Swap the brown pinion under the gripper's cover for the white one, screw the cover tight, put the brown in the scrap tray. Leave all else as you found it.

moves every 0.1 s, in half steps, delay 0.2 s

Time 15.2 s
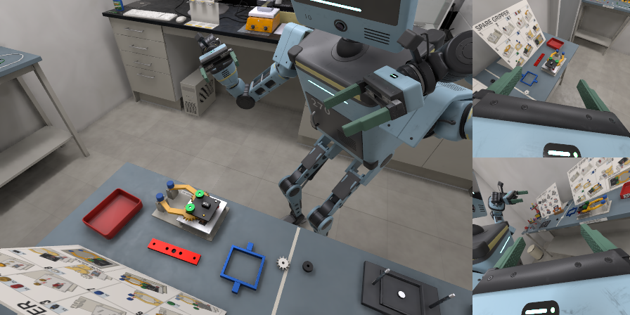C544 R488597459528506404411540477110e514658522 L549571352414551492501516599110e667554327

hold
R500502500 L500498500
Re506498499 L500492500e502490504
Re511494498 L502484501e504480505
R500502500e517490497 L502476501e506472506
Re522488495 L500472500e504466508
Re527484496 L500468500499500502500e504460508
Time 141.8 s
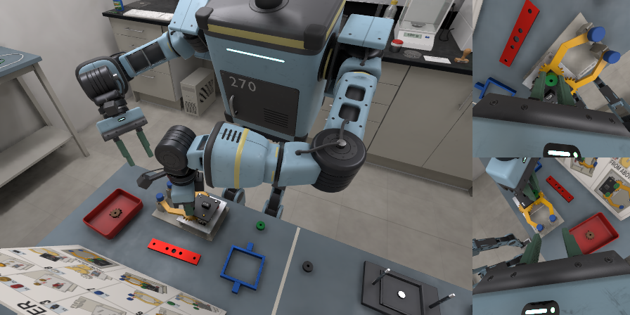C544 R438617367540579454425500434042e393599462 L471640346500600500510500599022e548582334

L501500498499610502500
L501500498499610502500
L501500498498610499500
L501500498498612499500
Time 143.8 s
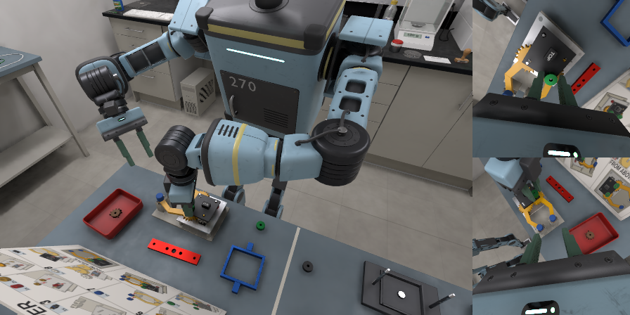C544 R438617367540579454425500434042e393599462 L471640345500600500508500400028e547577334

L500500500500390500500e500500500
L500500500500390500500
L500500500500390500500
L500500500499390502500
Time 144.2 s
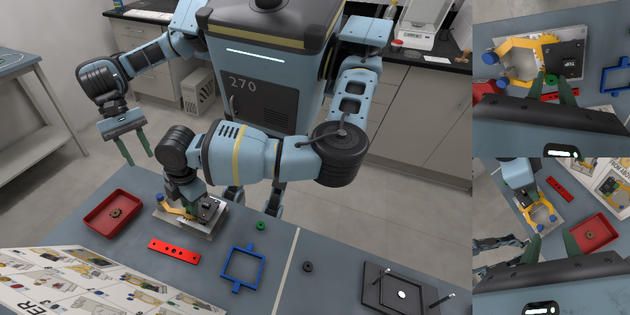C544 R438617367540579454425500434042e393599462 L471640345501600500584499446028e547578334

L500500500499390502500
L500500500502388501500
L500500500502388501500
L500500500500390500500
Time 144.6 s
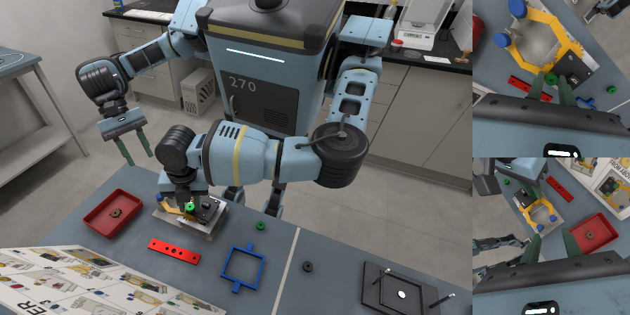C544 R438617367540579454425500434042e393599462 L471640345500600499599500516028e547579334

L500500500500390500500
L500502500500388500500
L500502500500388500500
L500500500500392500500
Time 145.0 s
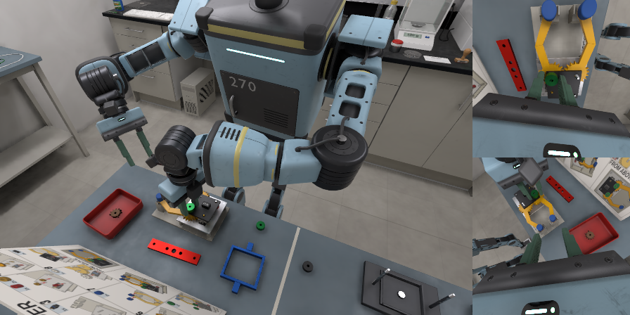C544 R438617367540579454425500434042e393599462 L471640345500600500545500589028e548582334

L500500500500392500500
L500500500500390500500
L500500500500388500500
L500500500500390500500
